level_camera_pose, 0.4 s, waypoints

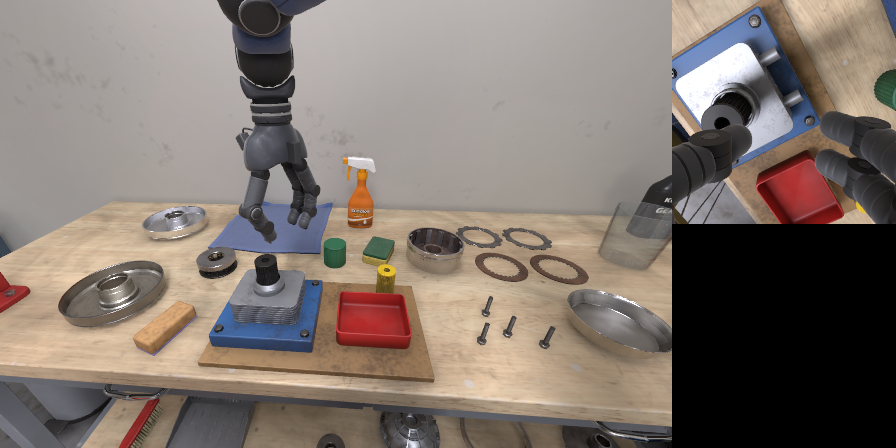R -95 237 445, 1 100 1, 60 -1 80, 47, tips 0 -35 176, 15 35 178, -15 35 177. Camera 431, 0 47 88, 100 0 0
R476559361501600501560499580047t500500500i500500500m500500500

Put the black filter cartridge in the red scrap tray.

R469560350500600500560500580058t500494501i500505501m500505501
